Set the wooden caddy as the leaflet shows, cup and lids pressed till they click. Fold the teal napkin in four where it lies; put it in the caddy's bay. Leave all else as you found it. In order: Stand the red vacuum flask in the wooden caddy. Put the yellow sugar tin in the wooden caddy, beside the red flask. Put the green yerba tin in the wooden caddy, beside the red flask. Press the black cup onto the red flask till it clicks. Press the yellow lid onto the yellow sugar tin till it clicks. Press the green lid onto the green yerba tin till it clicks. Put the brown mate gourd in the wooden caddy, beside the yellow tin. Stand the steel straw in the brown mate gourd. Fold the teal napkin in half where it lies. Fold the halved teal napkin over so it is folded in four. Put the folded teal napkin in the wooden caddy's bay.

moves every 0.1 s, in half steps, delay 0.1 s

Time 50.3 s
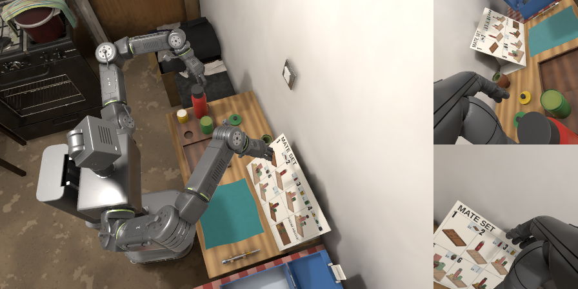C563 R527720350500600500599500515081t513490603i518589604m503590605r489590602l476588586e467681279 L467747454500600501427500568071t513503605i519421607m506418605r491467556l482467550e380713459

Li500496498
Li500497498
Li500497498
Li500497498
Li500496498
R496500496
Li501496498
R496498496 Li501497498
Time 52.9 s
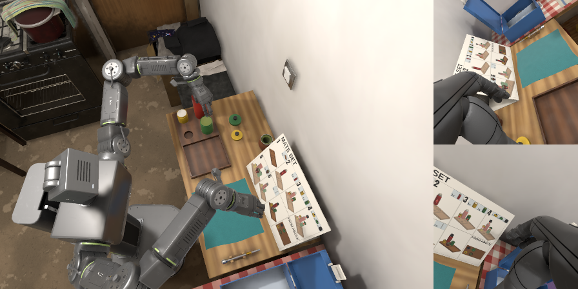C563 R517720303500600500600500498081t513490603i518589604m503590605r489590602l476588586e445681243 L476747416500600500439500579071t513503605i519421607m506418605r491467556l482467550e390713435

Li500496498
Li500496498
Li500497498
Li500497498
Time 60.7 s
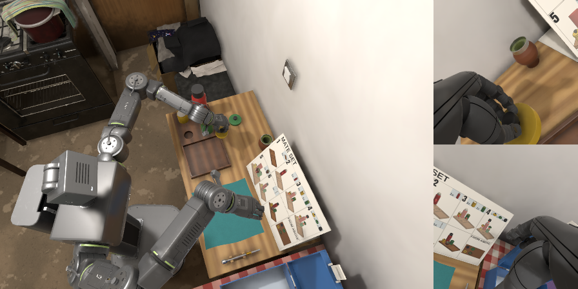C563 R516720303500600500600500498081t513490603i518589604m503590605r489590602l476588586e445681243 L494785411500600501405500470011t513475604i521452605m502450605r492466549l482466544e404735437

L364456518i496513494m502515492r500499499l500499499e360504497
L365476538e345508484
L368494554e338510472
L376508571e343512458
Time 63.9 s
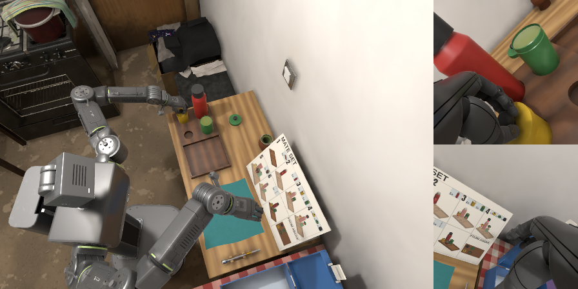C563 R516720301500600500600500498081t513490603i518589604m503590605r489590602l476588586e446681243 L443798445503600501404503471010t510474603i521455604m505448605r491464547l482465543e349739424

hold
L499530508
L499516508
L499502508
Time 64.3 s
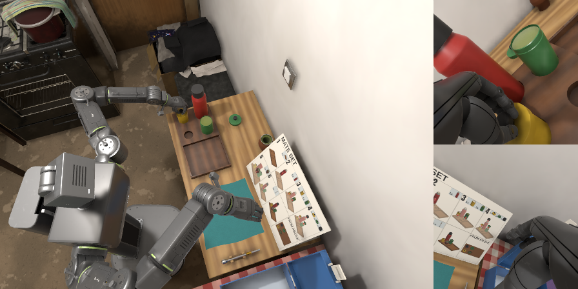C563 R516720301500600500600500498081t513490603i518589604m503590605r489590602l476588586e446681243 L443798445503600501404503471009t509474603i520458603m503448605r491464547l482465543e349739424

L499488508
L498476506e492496495
L496476502e494502496
Lt503477491i497508496m502516492e498500498
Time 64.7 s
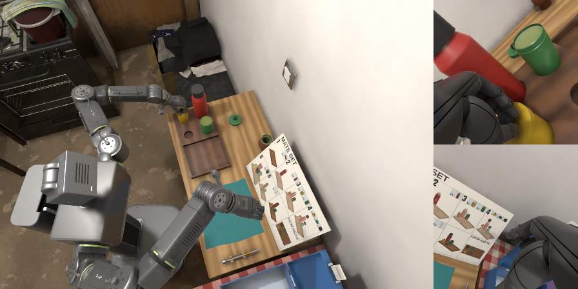C563 R517720303500600500600500498081t513490603i518589604m503590605r489590602l476588586e446681243 L444797446503600500405503470008t512473603i520457604m503448606r491464547l482465543e349738424

Lt501482494i497506497m502514494
hold
Lt504481493m499516493
Lt505482494m499515493
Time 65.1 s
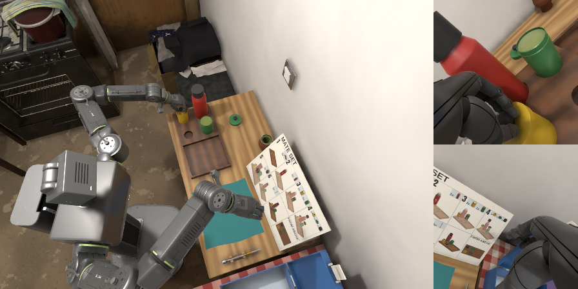C563 R516720302500600500600500498081t513490603i518589604m503590605r489590602l476588586e445681243 L443795446503600501405503470009t510473603i519456604m505447607r491464547l482465543e348738423

Lt505479492i499507497m499517492
L498496498t505476490i498509496m500518491
Lt505474489i498510496m501519491
hold
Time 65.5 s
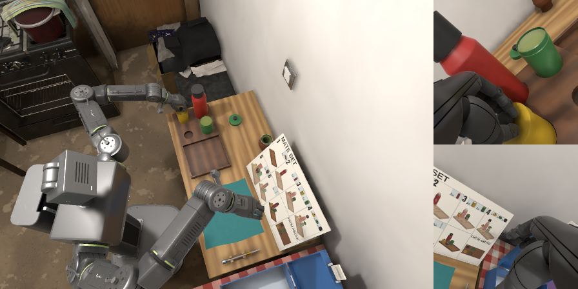C563 R516720303500600500600500498081t513490603i518589604m503590605r489590602l476588586e445681243 L443795446503600500405503470009t511473604i519456604m504447606r491464547l482465543e348738423

Li498508496m497520490
Lt509474489
L498500498
L498508498
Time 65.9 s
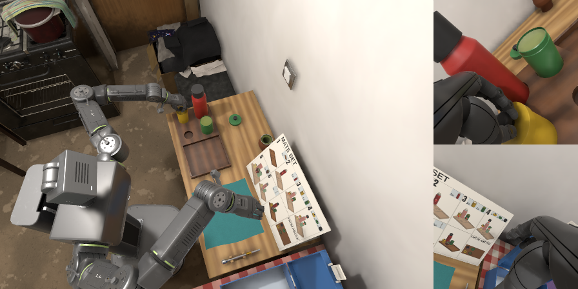C563 R516720303500600500600500498081t513490603i518589604m503590605r489590602l476588586e445681243 L443795446503600501405503470008t507473603i519458603m509447606r491464547l482465543e348738423

L498518498t508479493i499504498m496517492
L498518498t503493498i500501499m498506498
Lt500501500i500499500m500499500
Lt500501500i500499500
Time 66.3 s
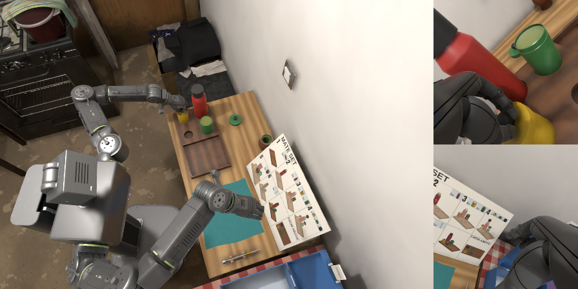C563 R516720303500600500600500498081t513490603i518589604m503590605r489590602l476588586e445681243 L444797446503600501405503470008t508473603i520458603m509447606r491464547l482465543e348739424

Lt500502500i500498500m501498500
Lt501503500i500497500m501497500
Lt501506500i501491501m501493500r500501501l500500501
Lt504513501i501481502m500488500l501502502
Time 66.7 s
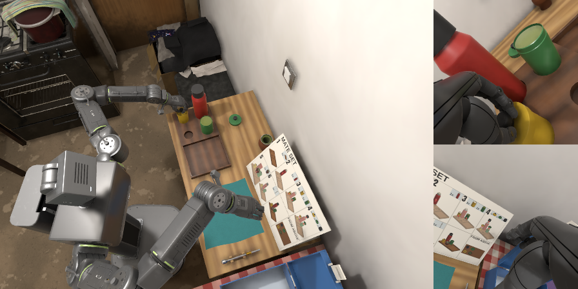C563 R516720302500600500600500498081t513490603i518589604m503590605r489590602l476588586e446681243 L443797446503600501405503470011t507475603i520456603m509446606r491464547l482465543e349739424

Lt506515501i500478501m497487499r500501505l500502504
Lt505510501i499487501m496490499r500501504l500501503
Lt504507501i499497500
Lt503504501m497499500r500501503l501500501
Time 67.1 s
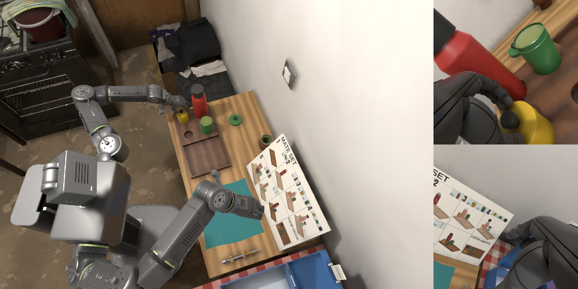C563 R516720303500600500600500498081t513490603i518589604m503590605r489590602l476588586e445681243 L444798446503600501405503470041t512487604i520434605m506433605r491466551l482467546e349739424

Lt501499500m499500500r500500504l501500503
Lt500496500m500504500
Ll500500502
Lm501504500
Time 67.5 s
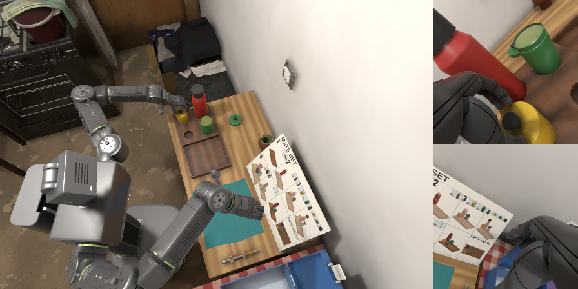C563 R516720303500600500600500498081t513490603i518589604m503590605r489590602l476588586e445681243 L443798446503600501405503470042t513488604i520435605m504432605r491466555l482467549e349739424

Lt501491499i500504500m501503500r500500499
Lt502480496i499510499m500508499r500500497l500500498
Lt503471491i499515497m500512496l501500498
Lt500508502i500496501m500499501r500500501l501500501
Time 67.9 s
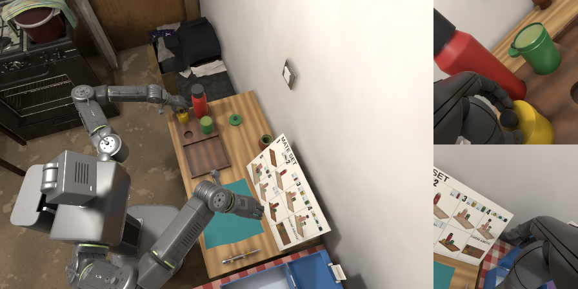C563 R516720303500600500600500498081t513490603i518589604m503590605r489590602l476588586e445681243 L443798446503600500405503470026t513478603i519440605m505438604r491466554l482467549e349739424

Lt499516503i501492501m500494502
Lt499518503i501491501m500493502
L498500498t500513501i500497500m500497501
Lt500511500i500499500m500499500
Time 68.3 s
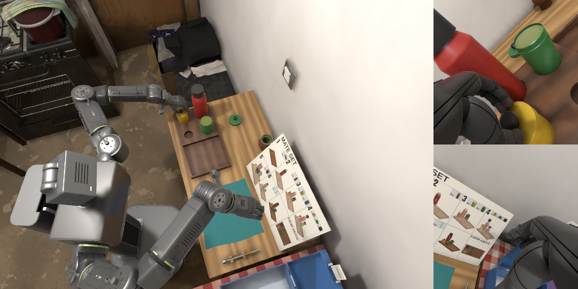C563 R516720303500600500600500498081t513490603i518589604m503590605r489590602l476588586e445681243 L444798446503600501405503470033t513482604i520437605m505437605r491466555l482467550e349739424

Li500501500
Lt500505500
L498488496t500501500
L499464490500498500500t500495500
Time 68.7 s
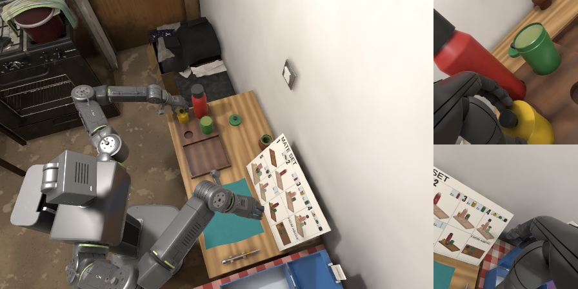C563 R516720303500600500600500498081t513490603i518589604m503590605r489590602l476588586e445681243 L443798446503600500405503470044t512492605i520436605m505436605r491466555l482467550e348739424

L502442468500492500500t500493500e494494496
L509428438500486500500e492498495
L527426412500480500500e515504509
L552432400500474500500t500498500
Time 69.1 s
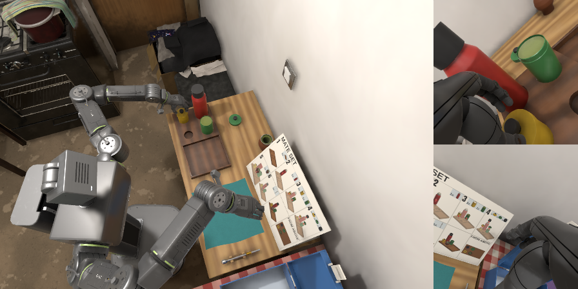C563 R516720303500600500600500498081t513490603i518589604m503590605r489590602l476588586e445681243 L444791442503600500406503467038t513487605i520436605m505436605r491466555l482467550e347738423

L580442404498472500500
L604454420498470500500
L624466445498470500500
L636478474500468500500
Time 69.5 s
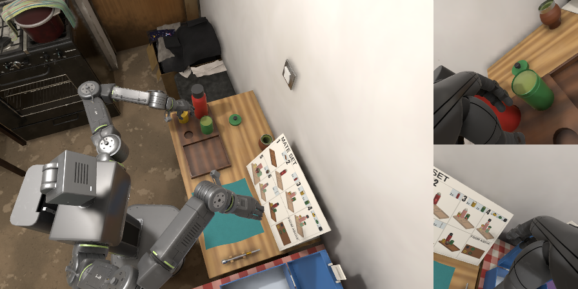C563 R516720303500600500600500498081t513490603i518589604m503590605r489590602l476588586e446681243 L455781427502600500411502454036t513485605i520436605m505436605r491466555l482467550e359738430

L638494500500466500500
L637514522500466500500
L629534540500466500500
L622552553500464500500
